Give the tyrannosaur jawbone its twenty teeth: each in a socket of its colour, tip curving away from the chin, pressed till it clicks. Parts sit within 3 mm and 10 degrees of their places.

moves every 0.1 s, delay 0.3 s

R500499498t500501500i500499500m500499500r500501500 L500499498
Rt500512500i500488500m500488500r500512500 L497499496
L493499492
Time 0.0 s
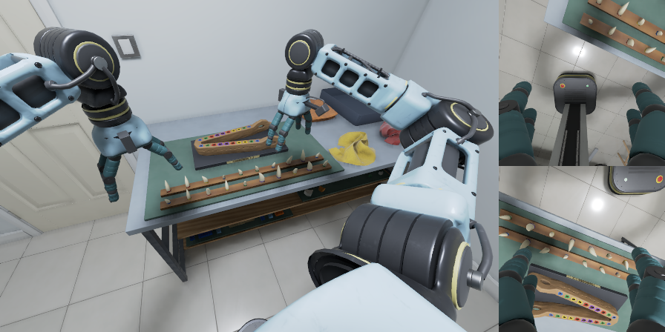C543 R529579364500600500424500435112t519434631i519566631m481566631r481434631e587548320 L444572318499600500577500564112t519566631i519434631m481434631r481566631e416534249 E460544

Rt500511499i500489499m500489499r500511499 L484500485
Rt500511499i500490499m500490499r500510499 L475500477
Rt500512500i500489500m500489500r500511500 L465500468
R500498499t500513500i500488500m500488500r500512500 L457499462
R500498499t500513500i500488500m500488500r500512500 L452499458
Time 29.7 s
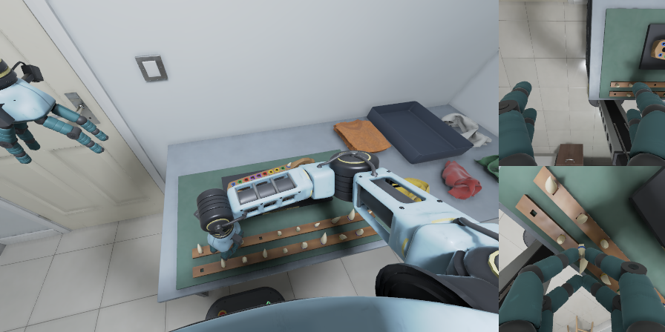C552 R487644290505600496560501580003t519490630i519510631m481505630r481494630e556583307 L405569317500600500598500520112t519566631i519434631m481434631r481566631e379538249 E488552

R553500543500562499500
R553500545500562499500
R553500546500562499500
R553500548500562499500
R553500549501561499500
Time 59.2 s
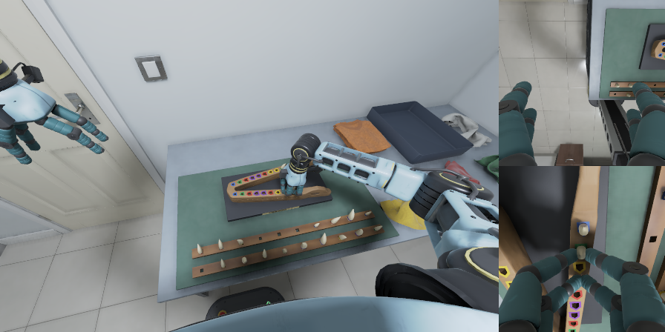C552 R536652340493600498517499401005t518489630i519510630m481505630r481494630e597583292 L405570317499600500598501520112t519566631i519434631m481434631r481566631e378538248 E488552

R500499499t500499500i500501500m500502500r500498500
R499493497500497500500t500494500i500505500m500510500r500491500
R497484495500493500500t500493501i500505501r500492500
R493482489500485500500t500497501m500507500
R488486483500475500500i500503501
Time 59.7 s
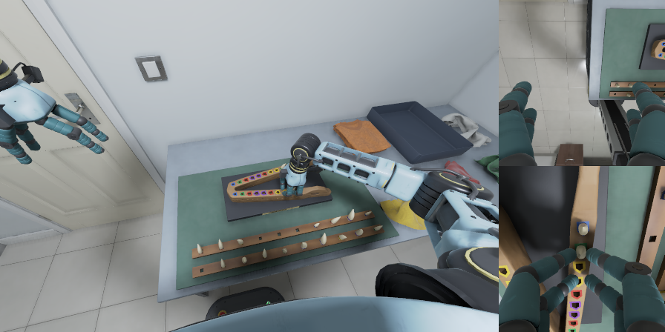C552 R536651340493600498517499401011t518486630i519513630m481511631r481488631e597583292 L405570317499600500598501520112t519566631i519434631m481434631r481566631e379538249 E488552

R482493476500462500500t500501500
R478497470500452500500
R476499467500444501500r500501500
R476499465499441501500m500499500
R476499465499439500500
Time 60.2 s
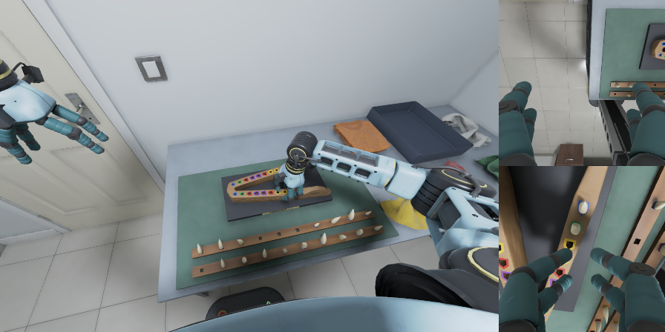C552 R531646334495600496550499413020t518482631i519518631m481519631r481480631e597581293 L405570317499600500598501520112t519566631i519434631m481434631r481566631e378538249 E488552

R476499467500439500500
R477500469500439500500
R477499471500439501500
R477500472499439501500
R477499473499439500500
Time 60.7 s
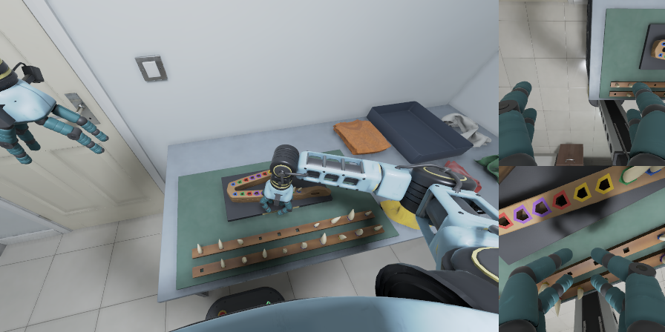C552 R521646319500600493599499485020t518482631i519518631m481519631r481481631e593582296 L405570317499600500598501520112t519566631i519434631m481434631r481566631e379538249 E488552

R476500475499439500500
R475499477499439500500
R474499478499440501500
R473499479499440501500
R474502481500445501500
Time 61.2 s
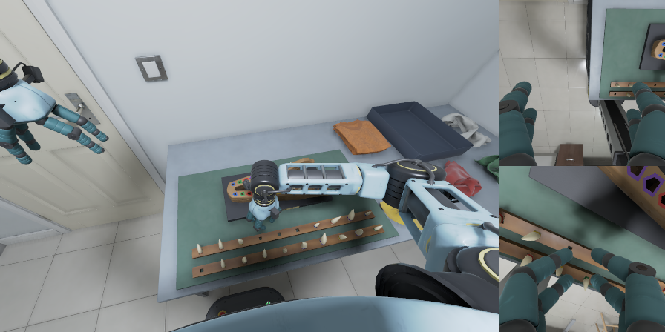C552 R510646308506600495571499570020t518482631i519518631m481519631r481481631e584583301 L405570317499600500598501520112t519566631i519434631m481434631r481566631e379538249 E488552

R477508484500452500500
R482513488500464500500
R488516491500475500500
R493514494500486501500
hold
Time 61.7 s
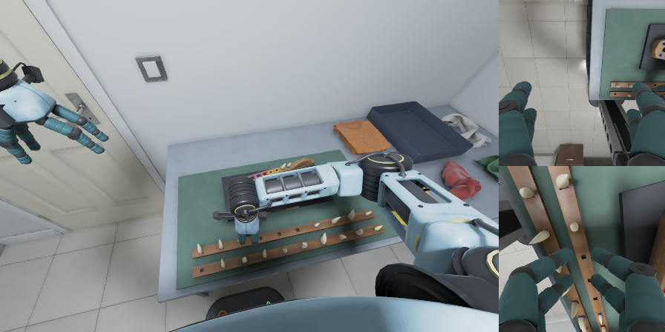C552 R499648300508600501496500600020t518482631i519518631m481519631r481481631e572582306 L405570317499600500598501520112t519566631i519434631m481434631r481566631e379538249 E488552

hold
hold
R501502500
R502513499499502500500
R502526499499503500500i500499500r500501500
R502531499t500503499i500494498m500494498r500506498
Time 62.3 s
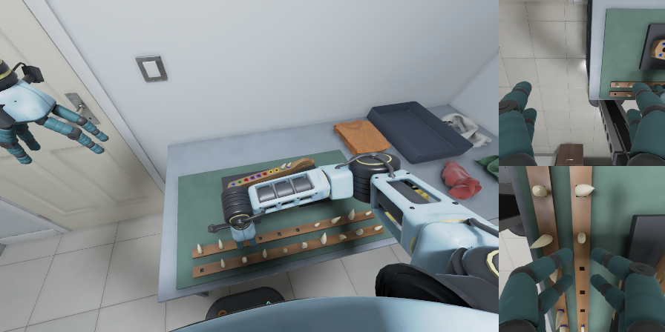C552 R496652298507600502479500598020t518482631i519518631m481519631r481481631e567583306 L405570317500600500598500520112t519566631i519434631m481434631r481566631e379538249 E488552

R502529499t500499500i500499500m500500501r500501500
R501520499t500503499i500494498m500494498r500506498
R501513499t500503501i500497501m500497501r500503501
R501506499
Rt500503501i500498501m500497501r500502501
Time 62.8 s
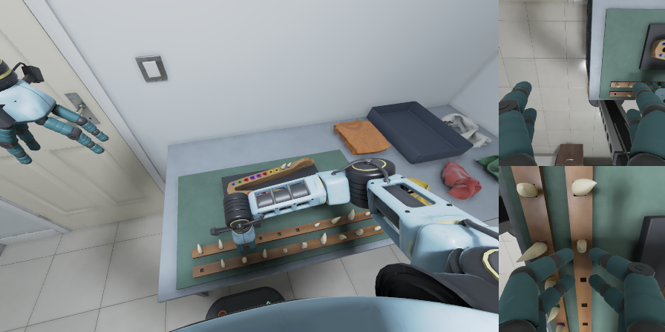C552 R497661298507600500482501598016t518483630i519515630m481516630r481484630e566587305 L405570317500600500598500520112t519566631i519434631m481434631r481566631e379538249 E488552

Rt500505500i500496500m500496500r500504500
Rt500503500i500500501m500495500r500505500
Rt500500499i500501500m500495500
Ri500500499m500495500r500504500
Rt500499500m500495500r500505500
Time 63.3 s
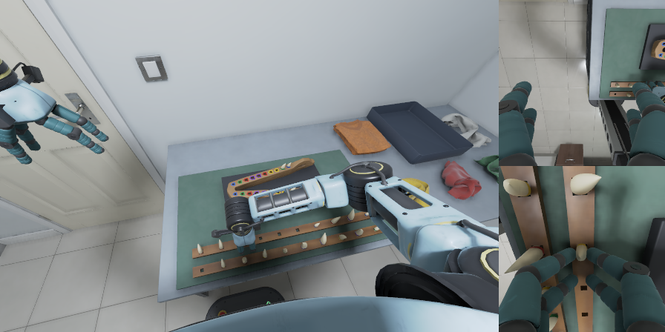C552 R497665298507600501482501598010t518487631i519512631m481512631r481488631e566588304 L405570317500600500598500520112t519566631i519434631m481434631r481566631e379538249 E488552

Rt500502500i500495499m500498499r500502499
Rt500506498i500489496m500493496r500507496
Rt500510496i500484494m500487493r500513493
Rt500511495i500484492m500486492r500514492
R501498499i500484493r500514493
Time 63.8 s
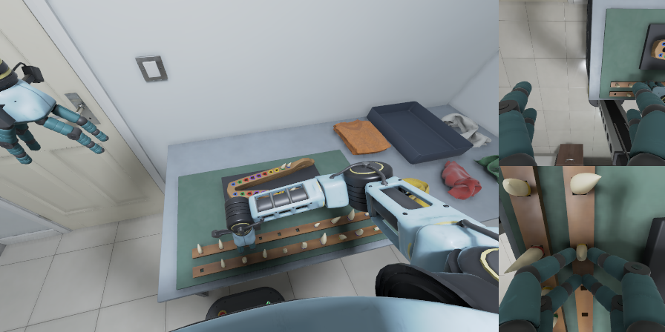C552 R497665298507600501482501598011t518486631i519513631m481507631r481493631e566588304 L405570317500600500598500520112t519566631i519434631m481434631r481566631e379538249 E488552

R501488500
R501476500501501500500
R502460503500505500500
R505451506500511500500
R510454513500521500500
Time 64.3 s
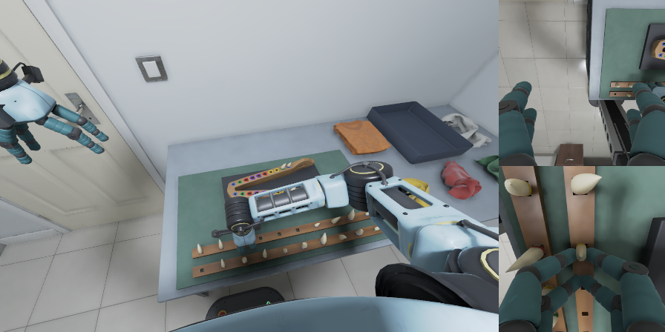C552 R497664298507600501482501598007t518488630i519511631m481505630r481494630e566588304 L405570317500600500598500520112t519566631i519434631m481434631r481566631e379538249 E488552

R515464519500532500500
R519479527500545500500
R521490533500554500500
R522498538500560499500
R521500540500562499500
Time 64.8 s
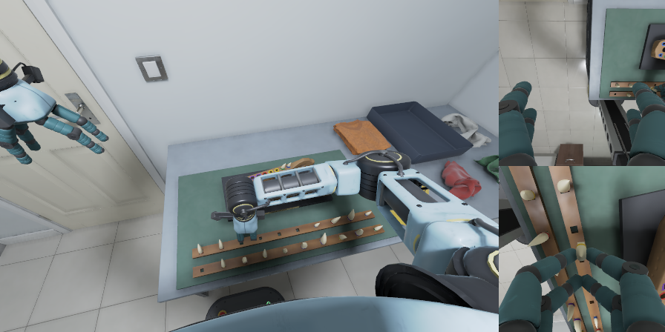C552 R499646302507600500503500600007t518488630i519511631m481505630r481494630e572581307 L405570317500600500598500520112t519566631i519434631m481434631r481566631e379538249 E488552

R520500541500562499500
R519500542500562500500
R518500544501562500500
R517500545501562500500
R517500547501562499500
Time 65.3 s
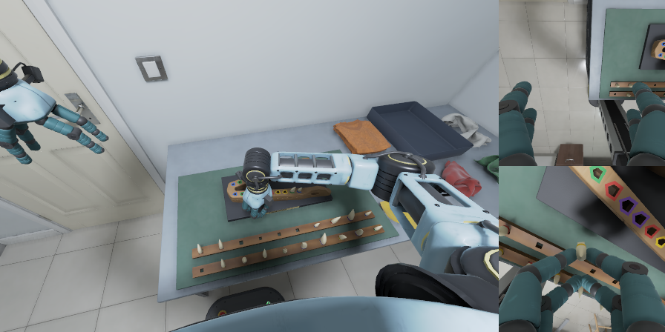C552 R508644318504600494579500561007t518488630i519511631m481505630r481494630e580581304 L405570317500600500598500520112t519566631i519434631m481434631r481566631e379538249 E488552

R517500549501563499500
R517500551501563499500
R518500551501562500500
R518500550501559500500
R517500547501555500500
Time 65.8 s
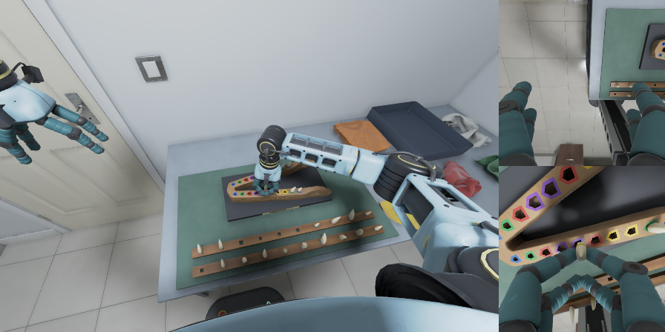C552 R515644339498600492596500471007t518488630i519511631m481505630r481494630e581581303 L405570317499600500598501520112t519566631i519434631m481434631r481566631e379538249 E488552

R515501540501545499500
R512502531501535499500
R508506519501522499500
R504508509501511500500
R502507503501504500500
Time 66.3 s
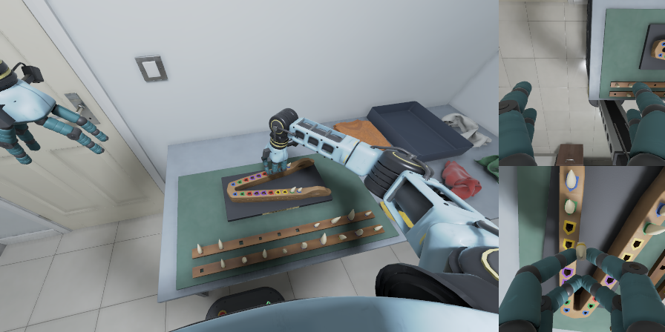C552 R522644360493600496540499408007t518488630i519511631m481505630r481494630e577581305 L405570317499600500598501520112t519566631i519434631m481434631r481566631e379538248 E488552

hold
hold
hold
R500499498
R499499498
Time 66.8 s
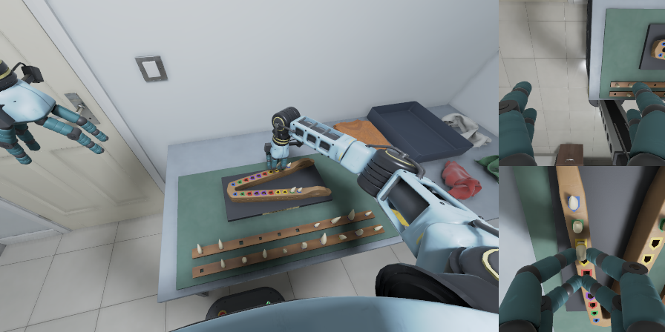C552 R524647366493600498521499402007t518488630i519511631m481505630r481494630e574581306 L405570317499600500598501520112t519566631i519434631m481434631r481566631e379538248 E488552

R499500498
R500502499
R501505499
R501507499
R501506498
hold
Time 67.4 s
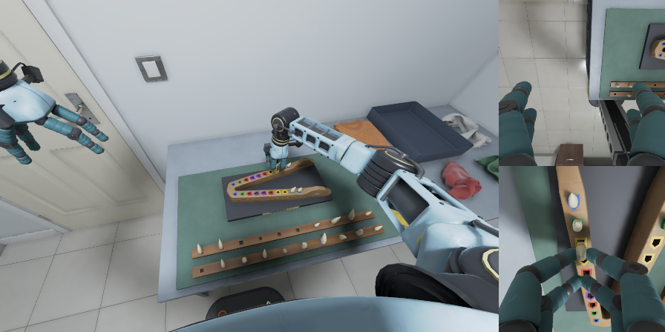C552 R524647365493600498521499402007t518488630i519511631m481505630r481494630e574581306 L405570317500600500598501520112t519566631i519434631m481434631r481566631e379538248 E488552

Rt500509497i500483492
R500500499
hold
hold
R501503499t500512495i500480490m500483491r500517491
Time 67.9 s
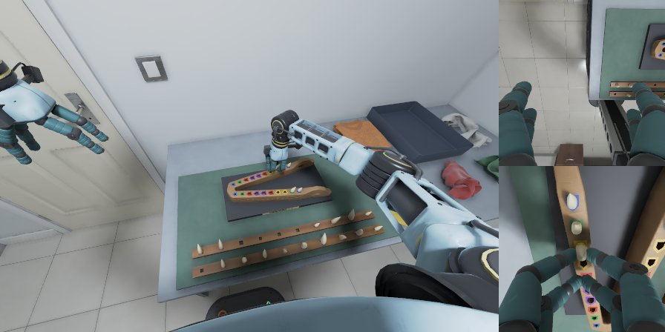C552 R524649365493600498521499402007t518488630i519511631m481505630r481494630e573582305 L405570317499600500598501520112t519566631i519434631m481434631r481566631e379538248 E488552

R501507499t500519490i500471482m500474483r500526483
R501511499t500521489i500468479m500471480r500529480
R500512499
R500514498i500468479
R501516499500500500500
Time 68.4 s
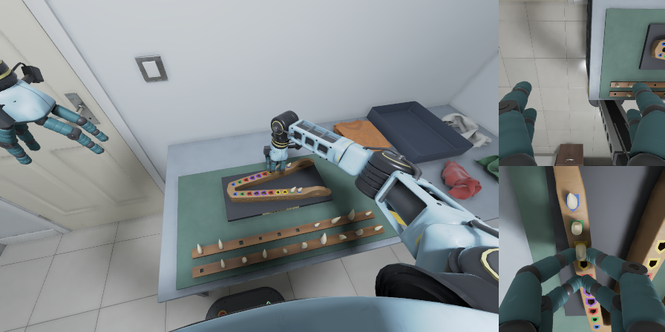C552 R524651365493600498521500402006t518488630i519510631m481505630r481494630e573583305 L405570317499600500598501520112t519566631i519434631m481434631r481566631e379538248 E488552

R501516499t500521489i500469480
R501514499
R501506499
R501498498
R501497498
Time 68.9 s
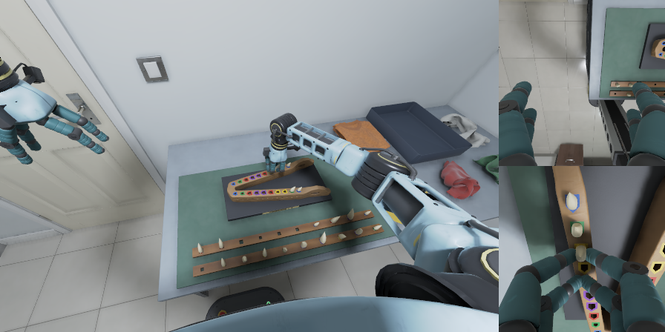C551 R524652367494600499521501402005t518489629i519510630m481504630r481495630e571583307 L405570317500600500598500520112t519566631i519434631m481434631r481566631e379539250 E488552

R501497498
R501497498
hold
hold
hold
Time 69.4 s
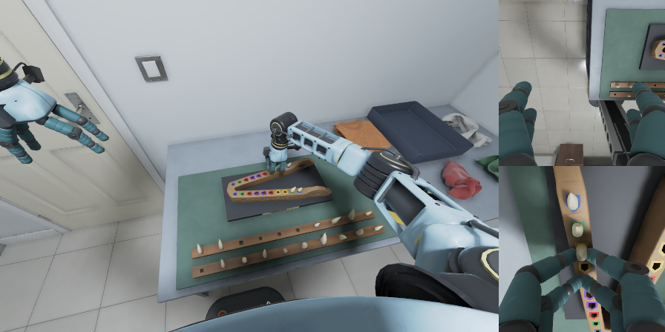C552 R524651365494600498521500402005t518489629i519511630m481504630r481495630e572583305 L405570317500600500598501520112t519566631i519434631m481434631r481566631e379538248 E488552

Rt500516493i500475487m500478486r500523486
Rt500506498i500491496m500492496r500508496
R500499499t500499500i500501500m500501500r500499500
Rt500498500i500502500m500502500r500498500
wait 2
R501498499t500496500i500504500m500506500r500493500
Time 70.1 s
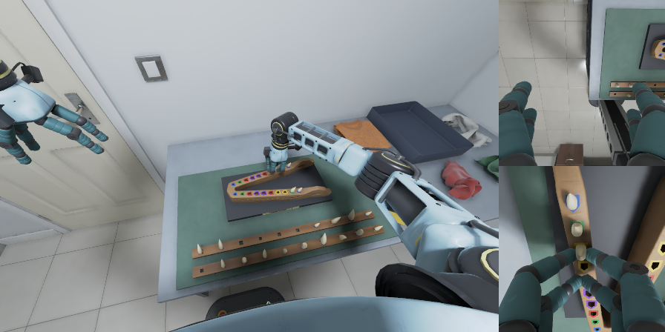C552 R524651365493600498521500402008t518487630i519511631m481506630r481494630e573583305 L405569316499600500598501520112t519566631i519434631m481434631r481566631e379538248 E488552

R501488499t500495500i500505500m500510500r500491500
R501478498t500496501m500510501r500491501
R500475496500499500500t500499501
R499479490500495500500
R496487471500485500500i500501500e516503493
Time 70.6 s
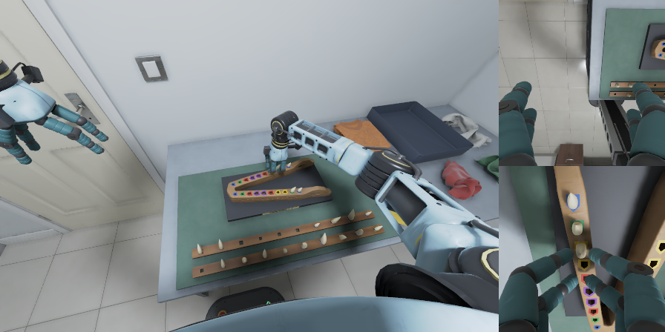C552 R524649365493600498521500402018t518482630i519516631m481513630r481486630e573582305 L405570317500600500598500520112t519566631i519434631m481434631r481566631e379538248 E488552

R493494450500474500500r500499500
R490498428500463500500m500501500
R489500414499455500500
R488500406499450500500
R488500403498449500500
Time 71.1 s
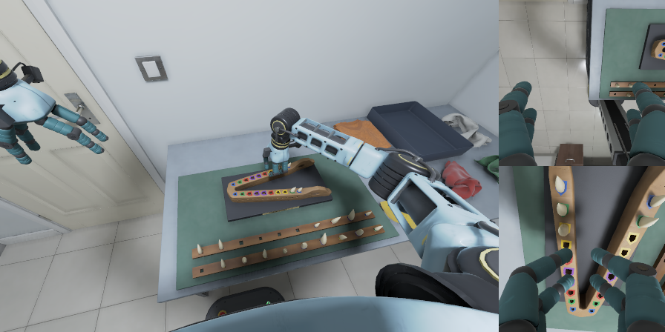C552 R522642354494600498540501409020t518482631i519518631m481518631r481482631e580581303 L405570316500600500598500520112t519566631i519434631m481434631r481566631e379538248 E488552

R489500404498448500500
R490503406498448500500
R491511409498449500500
R491520414498452500500
R493524431499462500500
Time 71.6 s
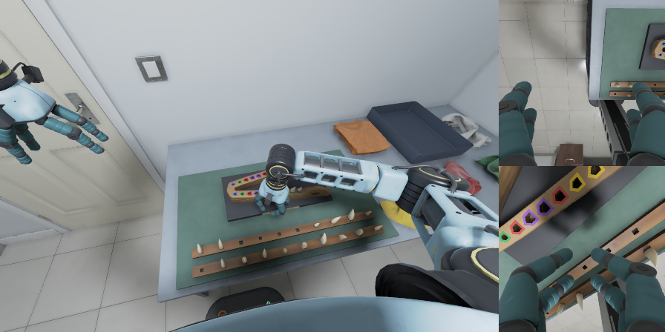C552 R517642315498600495592500460020t518482631i519518631m481519631r481482631e591583296 L405569317500600500598500520112t519566631i519434631m481434631r481566631e379538249 E488552

R495523451499473500500
R498515473499485500500
hold
R501502496
hold
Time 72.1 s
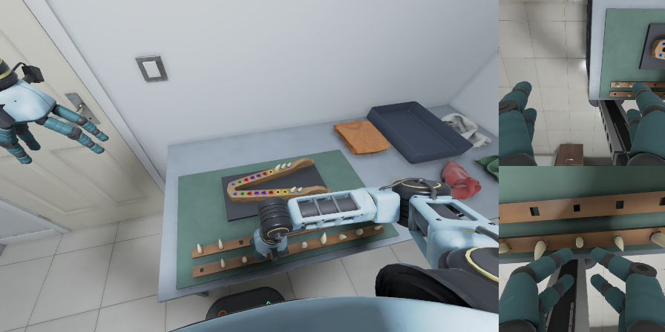C552 R514651285502600494598499518020t518482631i519518631m481519631r481482631e589589294 L405570317500600500598500520112t519566631i519434631m481434631r481566631e379538249 E488552

hold
R500514499
R500527499t500501500m500499500r500501500
R500533499t500504499i500495499m500494499r500506499
R501529499t500501500i500501500m500499500r500501500
R501520499t500504498i500494498m500494498r500506498
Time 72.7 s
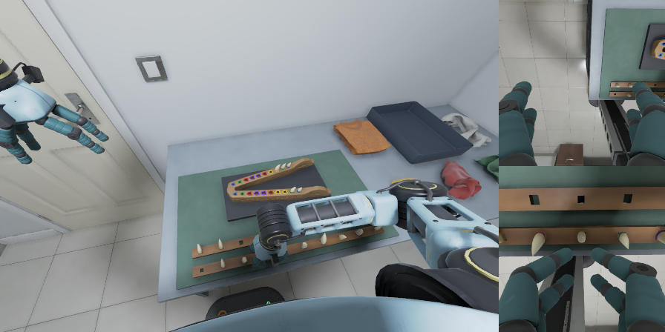C552 R513653283502600493598500521020t518482631i519518631m481519631r481482631e588591293 L405570317500600500598501520112t519566631i519434631m481434631r481566631e379538249 E488552

R501513499500501501500t500504501i500497501m500496501r500504501
R501507499r500503501
Rt500503501i500498501m500497501r500503501
Rt500503500i500496500m500495500r500504500
Rt500500499i500501500m500494500r500505500
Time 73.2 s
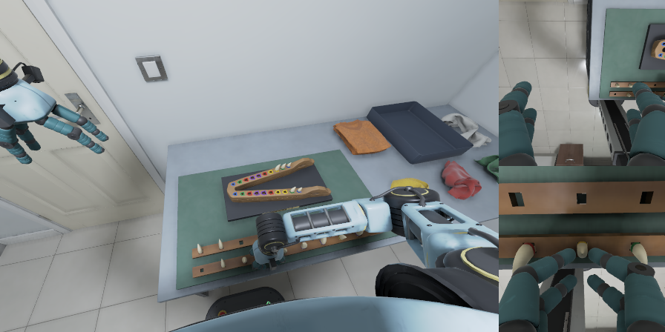C552 R513664283502600493598500521012t518486630i519514630m481513630r481487630e587594291 L405570317500600500598500520112t519566631i519434631m481434631r481566631e379538249 E488552

Rm500495500r500505500
Rm500495500r500505500
Rt500504499i500494498m500496498r500503498
Rt500508498i500488496m500491495r500509495
Rt500510497i500484494m500487493r500512493
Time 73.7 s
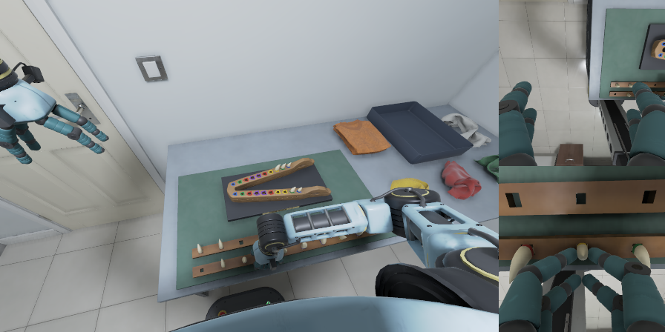C552 R513665283501600493598500520011t518488631i519514631m481507631r481492631e587594291 L405570317500600500598500520112t519566631i519434631m481434631r481566631e379538249 E488552

R500497499t500509496
R501488500t500509496i500485494r500512494
R501475501500501500500m500487493
R503460510500508500500t500509496r500513493
R506451521500518500500t500510496i500483493m500486493r500514493
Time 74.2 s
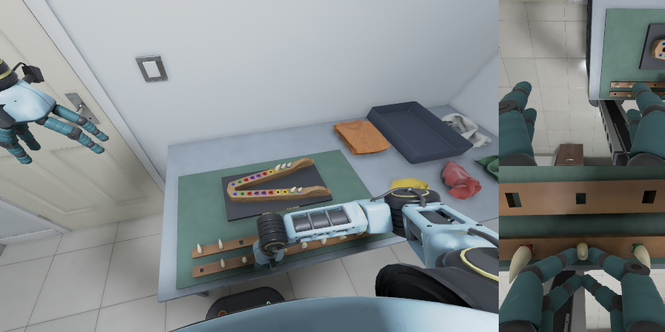C552 R513665283501600493598500520007t518490631i519513631m481505630r481494630e587594291 L405570317500600500598500520112t519566631i519434631m481434631r481566631e379538249 E488552

R512454540500534500500
R516464555500547499500
R519479567500556499500
R521490573500559500500
R522497575500560500500
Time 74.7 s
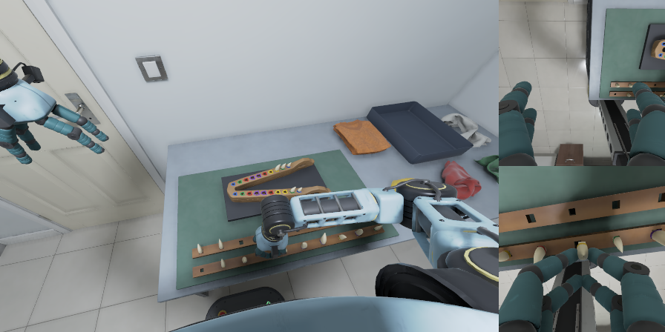C552 R515649289499600493600501502006t518490631i519512631m481505630r481494630e592588293 L405570317500600500598500520112t519566631i519434631m481434631r481566631e379538249 E488552

R523499576501560500500
R522501572501556500500
R520503564501550500500
R515507545501535499500
R509509526501521499500
